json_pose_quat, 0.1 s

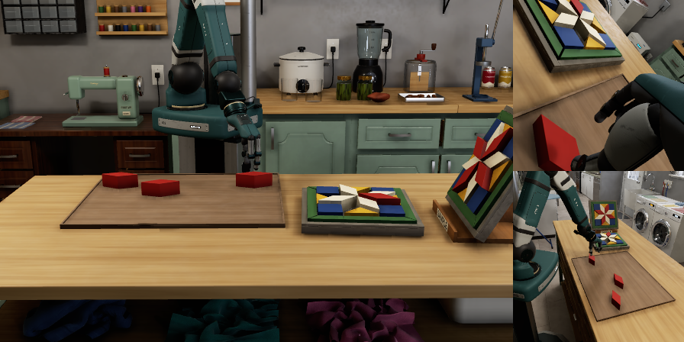R 293 401 84, -3 3 -100, 58 81 1, 32, tips 15 14 124, 15 79 125, 7 43 74. Base. Camera 1630 1239 506, -82 -50 -27, -52 85 -1
{"arm": {"position": [0.293, 0.401, 0.084], "rotation": [0.019, -0.305, -0.952, -0.009], "gripper": 0.032, "thumb": [0.015, 0.014, 0.124], "index": [0.015, 0.079, 0.125], "middle": [0.007, 0.043, 0.074]}, "base": [0.000, 0.000, 0.000]}

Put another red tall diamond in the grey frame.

{"arm": {"position": [0.288, 0.399, 0.079], "rotation": [0.021, -0.297, -0.955, -0.005], "thumb": [0.016, 0.014, 0.124], "index": [0.015, 0.079, 0.126]}}
